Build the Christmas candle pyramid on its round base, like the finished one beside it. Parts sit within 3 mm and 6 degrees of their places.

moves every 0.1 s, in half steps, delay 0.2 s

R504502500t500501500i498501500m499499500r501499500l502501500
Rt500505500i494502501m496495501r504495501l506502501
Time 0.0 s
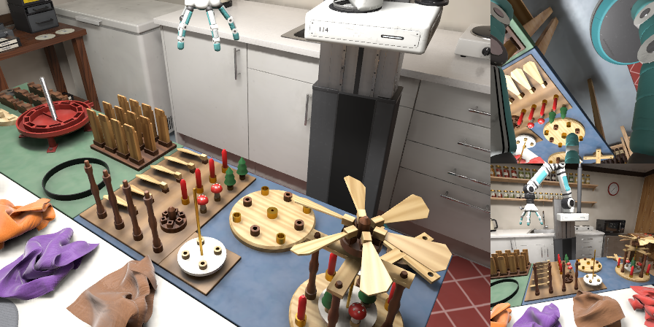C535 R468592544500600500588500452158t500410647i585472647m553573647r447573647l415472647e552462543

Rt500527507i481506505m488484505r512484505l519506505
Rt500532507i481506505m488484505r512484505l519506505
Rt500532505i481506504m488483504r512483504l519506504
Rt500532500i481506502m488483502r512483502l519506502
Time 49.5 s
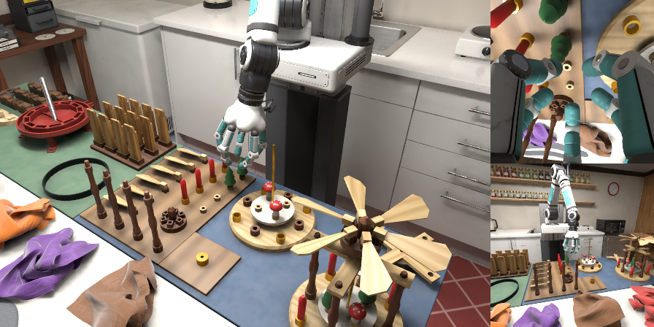C535 R489639455473596492491490401043t500470647i528491646m518524647r483524646l472491647e522494521

R498510508
hold
hold
R501516504t500502500i499500500m499499500r500499500l502501500
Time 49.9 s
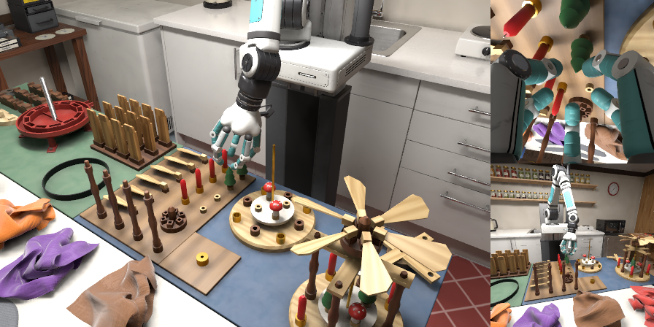C535 R486641457468595495486490401043t500470647i528491646m518524647r483524646l472491647e522495519

R501532504t500505500i496501500m497496500r502497500l504502500
R501542504t500504500
R501542504t500501500i500501500m499499500r501500500l501500500
R501532504t500507497i492503497m495493496r505493497l509503496
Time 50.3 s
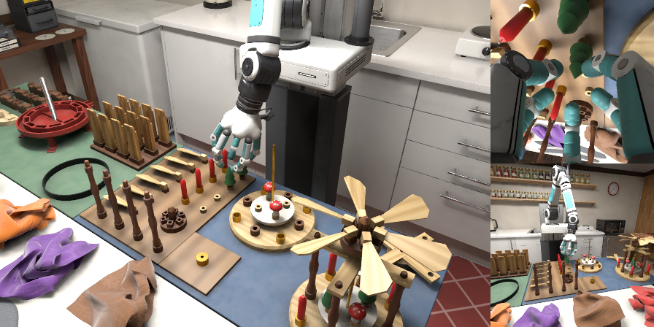C535 R486645458468595495486490401038t500474647i526491646m516522647r484522646l474492647e521497514

R501520504t500501500i498501500m499499500r501498500l501500500
Ri499500501
hold
R501502504
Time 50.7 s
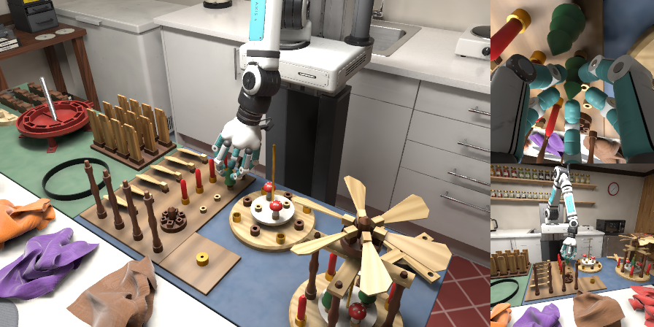C535 R486651458468595495486490401029t500478645i522493645m513518645r487519645l479493645e520500510

Rt500499500
hold
hold
hold
R501504504
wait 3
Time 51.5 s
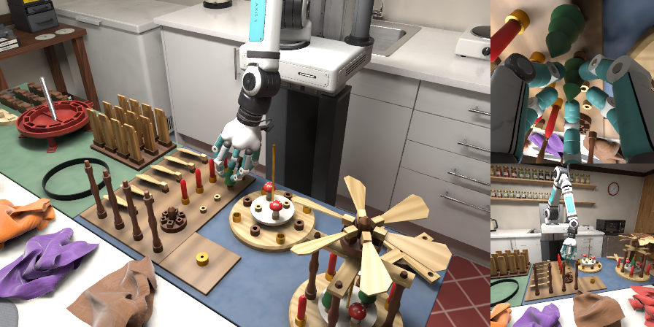C535 R486651458468595495486490401033t500475647i524492647m514520646r486520646l477493647e520500510

R500502506t500503500i496501500m498497500r501498501l503501500
Rt500505500i495502500m497496500r502497501l505501500
Rt500505500i495502500m497496500r503496500
Rt500505500i495502500m497496500r504495500l505502500
Rt500505500i495502500m497496500r504495500l505502500
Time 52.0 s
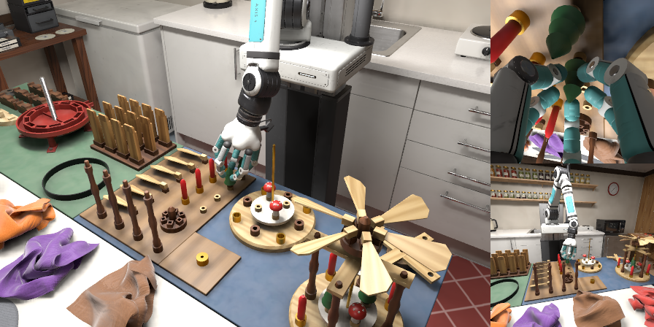C535 R486651458468595495486490401026t500479647i520494647m512516647r487517647l480493647e520500510

Rt500505500i494502500m497496500r503496500l505502500
Rt500505500i494502500m497496500r504495500l505502500
R501502504t500501500i497501499m499498499r502498499l502501499
Rt500504497i493502495m496495496r505494495l507502496
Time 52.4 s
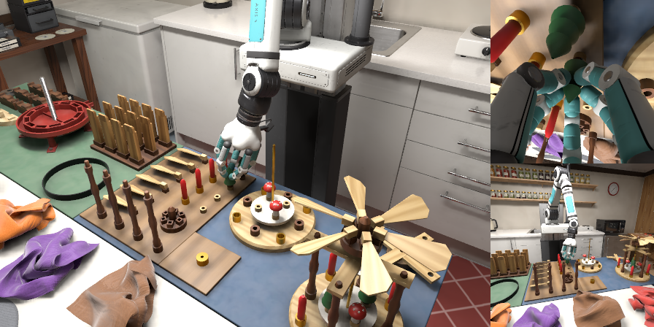C535 R486651458468595495486490401017t500484647i516495648m510513647r490514648l484495647e520500510

Rt500507495i488504492m493491493r508490492l511503493
Rt500506496i490503494m494493495r506491494l510503494
Rm495493495r506492495
Rt500507496i489504494m494492494r507491494l510503494
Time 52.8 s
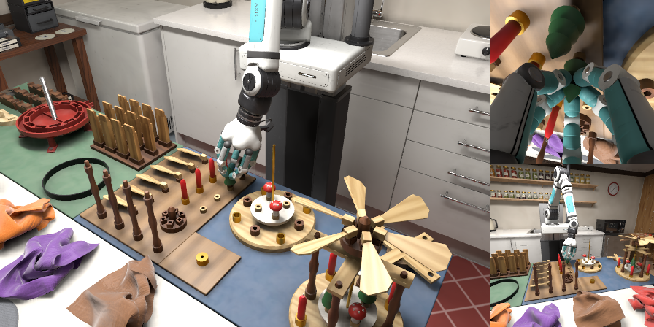C535 R486651458468595495486490401015t500485646i515495647m509512647r491513647l485495647e520500510

Rt500508496i488504493m493491493r508490493l512504493
Ri487504493m493490494r508489493
hold
hold
R501494504r508490493l512503494
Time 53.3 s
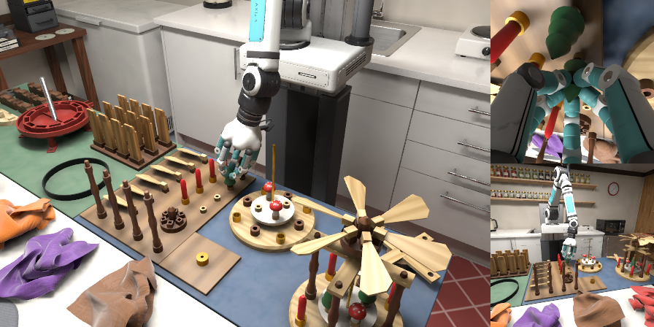C535 R486651458468595495486490401014t500485646i514495646m509512646r491512647l485496646e520500510

R503486505
R518476503t500506497i492503496m493493494r507493495l509502495
R537472502t500502499i497501498m497497497r503496497l506502496
R566470500t500501499i496502497m498498498r502498499l503501498
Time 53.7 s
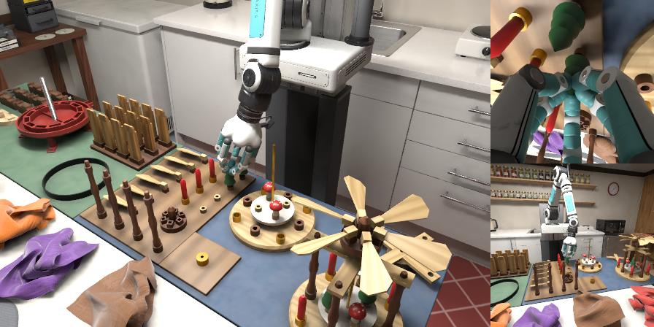C535 R488648458468595495486490401006t500488644i511496645m506508644r494509644l489496645e521498513

R592476497t500501499i495502497m498497498r502497498l503501498
R605480495t500502499i494502497m497496498r503496498l505502498
R587486496501498498500t500499502i501500502m501502503r499501502l498500502
R544494500t500500502i499501502m500500503r501500502l500500502
